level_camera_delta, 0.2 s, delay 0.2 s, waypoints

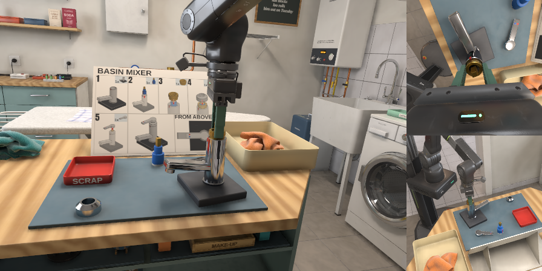R 44 169 609, 0 100 0, -10 0 99, 37. Camera 330, 2 29 96, 100 -6 0

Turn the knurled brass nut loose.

R500500500499398500490
